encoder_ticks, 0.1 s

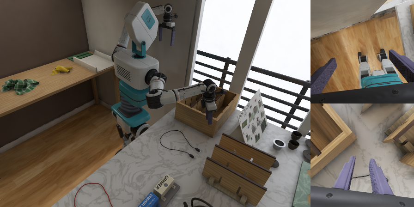R joints 76 141 -67 115 105 -86 16, 143 -608 199, 19 -9 -98, -62 -78 -5, 34. L joints 149 12 -121 65 147 -105 44, 429 96 434, 0 0 -100, 0 -100 0, 128. Torso joints 397. Base. Camera -735 -1066 982, 55 60 -59, 75 -66 4
2917,3651,1286,3351,3247,1067,2227,34,3745,2183,673,2787,3718,857,2551,128,397,0,0,2048

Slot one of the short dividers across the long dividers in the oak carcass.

2891,3623,1274,3249,3225,1063,2243,34,3744,2182,673,2785,3717,857,2550,128,398,0,0,2048
